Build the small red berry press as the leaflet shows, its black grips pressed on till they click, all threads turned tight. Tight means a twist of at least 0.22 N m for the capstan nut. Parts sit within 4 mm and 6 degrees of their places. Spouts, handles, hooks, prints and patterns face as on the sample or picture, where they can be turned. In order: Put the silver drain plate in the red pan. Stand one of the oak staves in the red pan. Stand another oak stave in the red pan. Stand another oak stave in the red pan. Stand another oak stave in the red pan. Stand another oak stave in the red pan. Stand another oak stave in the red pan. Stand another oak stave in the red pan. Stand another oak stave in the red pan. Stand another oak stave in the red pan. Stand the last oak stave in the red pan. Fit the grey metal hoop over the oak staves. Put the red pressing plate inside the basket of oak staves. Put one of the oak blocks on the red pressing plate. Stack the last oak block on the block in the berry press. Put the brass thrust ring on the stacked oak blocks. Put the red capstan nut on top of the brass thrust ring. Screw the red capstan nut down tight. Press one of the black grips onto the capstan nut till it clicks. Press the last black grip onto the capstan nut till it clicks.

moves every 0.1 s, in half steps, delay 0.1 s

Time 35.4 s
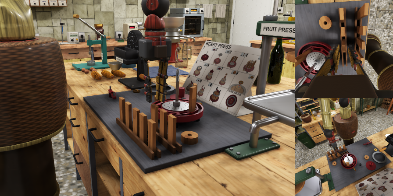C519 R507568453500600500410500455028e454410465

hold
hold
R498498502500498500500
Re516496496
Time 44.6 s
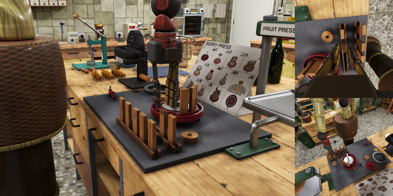C519 R514568440500600500409500459028e457413458

R496518501
R496528503
R498528500
R496528501
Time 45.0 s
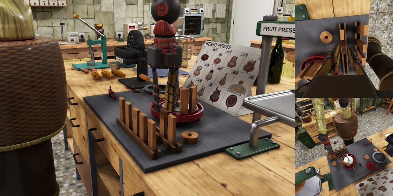C519 R514574440500600500409500458028e459417457

R496520501
R496512501
hold
R498496500
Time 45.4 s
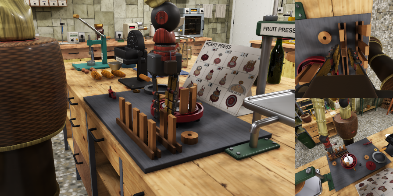C519 R514577440500600500409500458028e461419457

R498494500500500498472
hold
hold
hold
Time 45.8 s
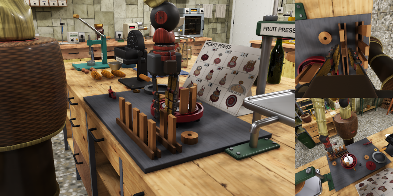C519 R514577440500600500409500458028e461419457

hold
hold
hold
hold
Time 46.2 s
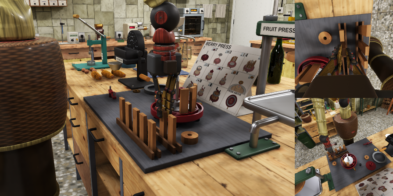C519 R514577440500600500409500458012e461419457

hold
hold
hold
hold
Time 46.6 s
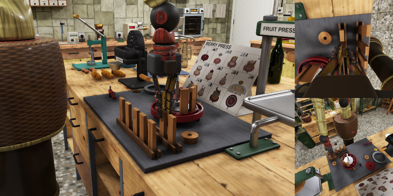C519 R514577440500600500409500458011e461419457

R496488501
R496478501
R498458500
R499444504500498500500
R502428516500486500500
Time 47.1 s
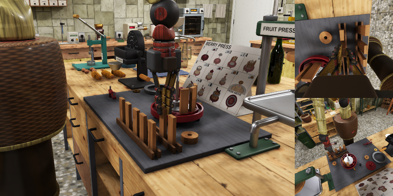C519 R514574440501600500409500458011e459416457

R507426535500472502500
R518436562500458502500
R523454585500446502500
R528472601500440500500
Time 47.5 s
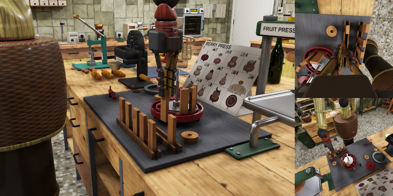C519 R516560446500600500418500443011e454407463

R530484601500440500500
R524502587502442500500
R517518568502448500500
R508530539502460500500
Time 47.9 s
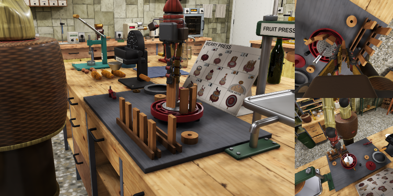C519 R522557466500600499448499415011e456407474

R502528516502474500500
R498516502502486498500
hold
hold
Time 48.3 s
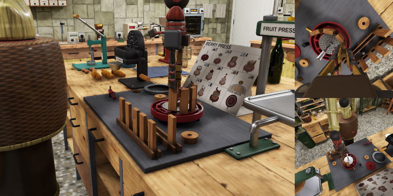C519 R524563471500600500467500406011e459411476

hold
hold
R498500500
R498502500
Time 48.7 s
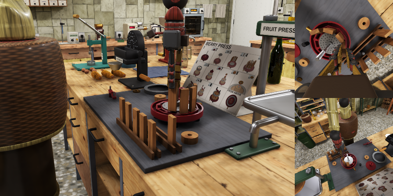C519 R523563471500600500467500406011e459410476

R496504501
R496504501
R496506501
R498506500
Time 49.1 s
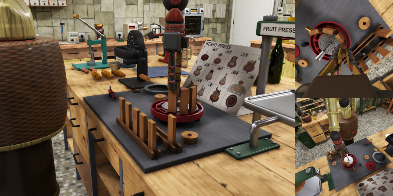C519 R524564471500600500467500406011e460411476

R498506500
R496506501
R496508501
R496508501
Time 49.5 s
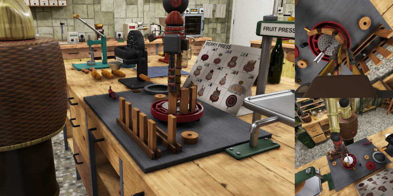C519 R524566471500600500467500406011e461413476

R498506500
R498504500
R496502501500500500514
R496500501
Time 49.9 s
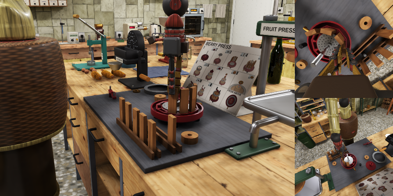C519 R524568471500600500467500406011e462414476

hold
hold
hold
hold
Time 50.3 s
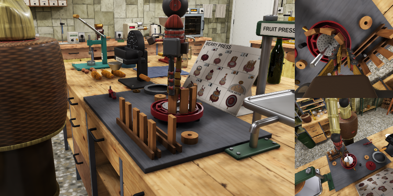C519 R523569471500600500467500406017e462414476

hold
hold
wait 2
R498472500
R498448498500502500503
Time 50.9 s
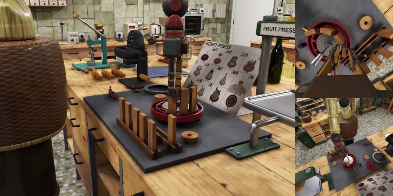C519 R523569471500600500467500406025e462414476

R498434486500510500500
R491442469500520500500
R493458440500530500500
R491476416500538500500
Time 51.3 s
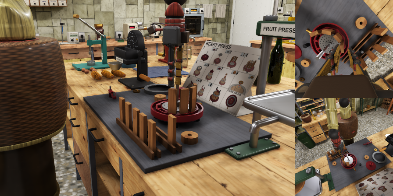C519 R523558469500600500461500408027e457408475

R488494399500544502500
R489504390500548500500
R489516390498550500500
R488526397498550500500
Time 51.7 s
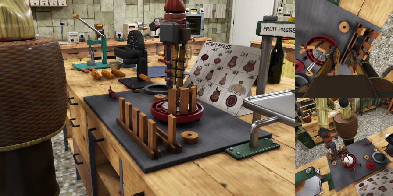C519 R522556449500600501436501423028e455407465

R489536413498546500500
R489540431498542500500
R492538459498530498500
R496530484498520498500
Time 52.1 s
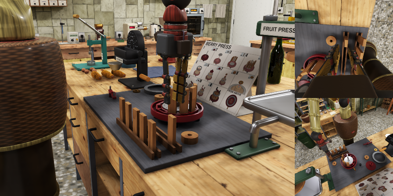C519 R520564431499600501414500448028e457414454

R496518499
hold
hold
hold
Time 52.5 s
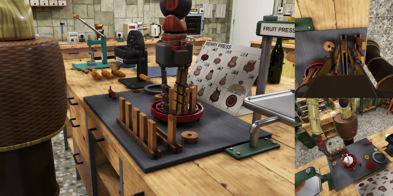C519 R520568428500600500410500456028e459417452

R498496500
R498498500
R498506502
R496516503
R496526501
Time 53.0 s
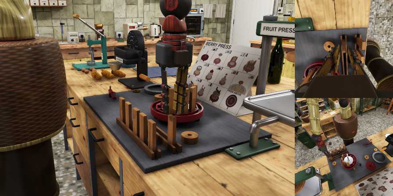C519 R520570429500600500410500456028e460418452

R498530498
R498528500
R496522501
hold
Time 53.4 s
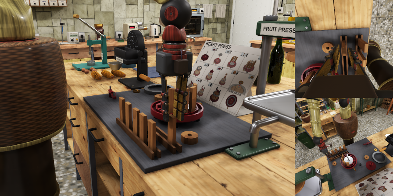C519 R520576428500600500410500456028e462422451

R496500501
hold
R496496501500500500472
R498496500
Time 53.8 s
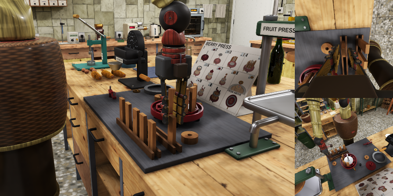C519 R519577429500600500410500456028e462422451

hold
hold
hold
hold
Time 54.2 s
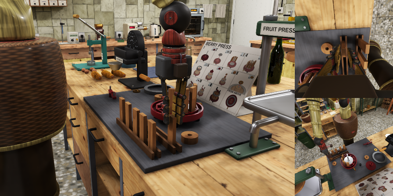C519 R520577428500600500410500456019e462423451

hold
hold
hold
hold
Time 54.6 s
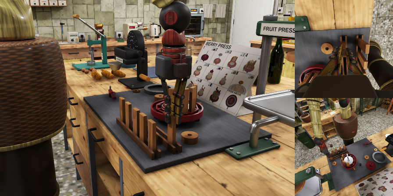C519 R520577428500600500410500456011e462422451

hold
hold
R498488500
R498478500
R498458500
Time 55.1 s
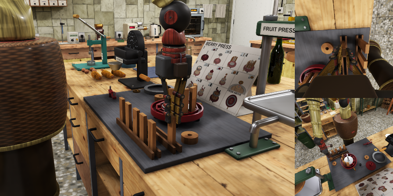C519 R520576428500600500410500456011e462422451

R495442505
R487430518
R476430538500496500500
R458442569500494500500
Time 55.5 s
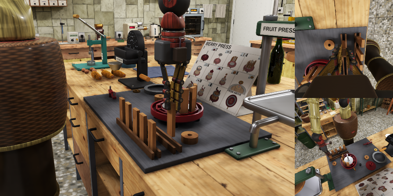C519 R518565431500600500410500456011e458415453

R448456595500492500500
R453466613500490502500
R470472620502488502500
R497478624502488502500
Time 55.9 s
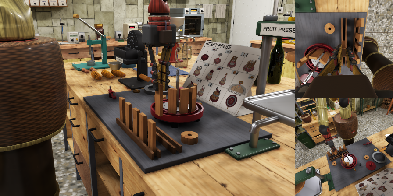C519 R510557450501600499413500450011e450404464

R519488621502490502500
R531506607502492502500
R527526585502494500500
R514538550
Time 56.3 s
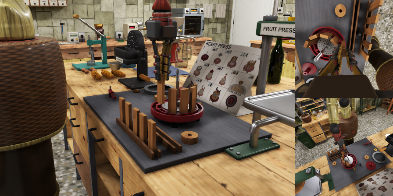C519 R514557475499600499417499444011e452404479

R505536521502498498500
R499522504
hold
hold
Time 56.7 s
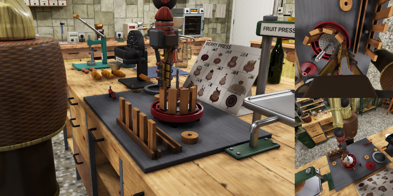C519 R515563478500600500417500444011e455407480

hold
Re518502499
R498498500
hold
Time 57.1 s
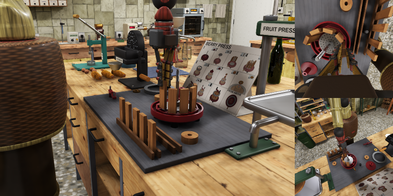C519 R515563478500600500417500444011e455407480

hold
R498496500
R496500501
R498504500500500502500
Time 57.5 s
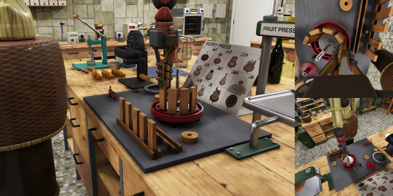C519 R515563478500600500417500444011e456407480

R498508500
R498508500
R496508501
R496506501
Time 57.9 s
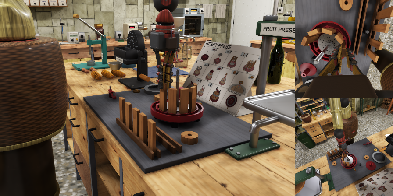C519 R516565478499600500417499444011e457409480

R496506501
R496508501
R496508501
R496506501
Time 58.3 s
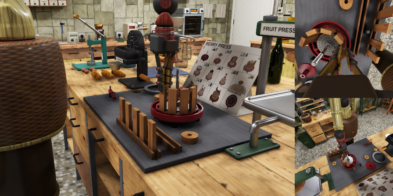C519 R515567478499600500417499444011e458410480

R496504501
R496502501500500500514
hold
hold
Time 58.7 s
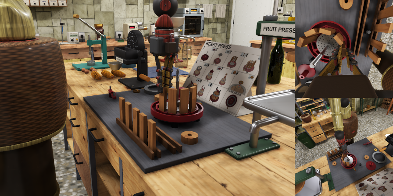C519 R515569478499600500417499444011e459411480

hold
R498498500
hold
hold
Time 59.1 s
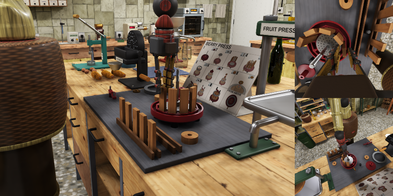C519 R515569478499600500417499444025e459411480

hold
R498472500
R496450499500500498500
R485436492500500498503
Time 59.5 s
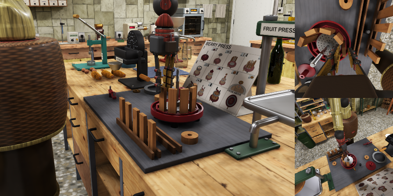C519 R516566478499600500417499444025e459411480

R465446481
R442462464500502500500
R421484449500506500500
R406504440500510500500
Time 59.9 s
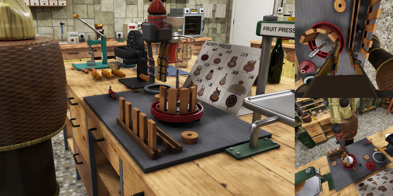C519 R507557473500600500417500444028e450402478

R403518436500514500500
R410530443500514502500
R426538455498514502500e505512469
R453540473e519520479
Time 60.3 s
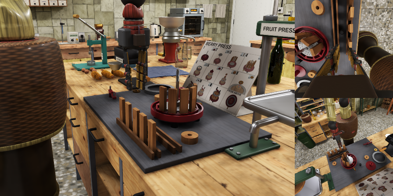C519 R488563459500600501412500453028e444400469

R480534489498504500500e523524488
R492520499e516518496
R496504501e508508499
R496496501e504502501
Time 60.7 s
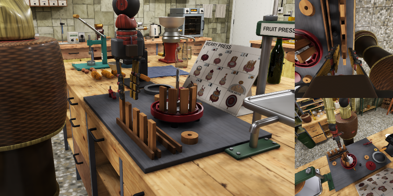C519 R486568458500600500411500455028e446403467

Re504504501
hold
hold
hold
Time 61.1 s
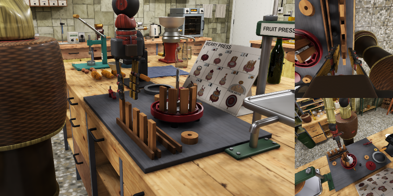C519 R485568458500600500411500455028e446403467

hold
R496508501
R496518501
R496528501
R500528500
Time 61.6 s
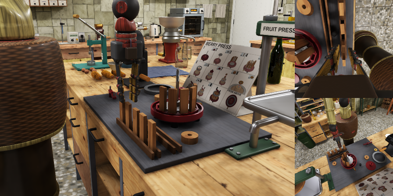C519 R485571458500600500411500455028e448404467

R498528500
R496522501
R496512501
hold
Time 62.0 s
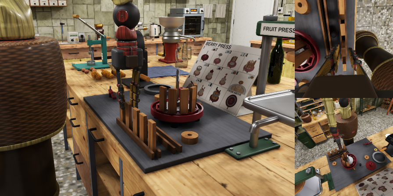C519 R485577458500600500411500455028e451409466

hold
R496496501500502500472
hold
hold
hold
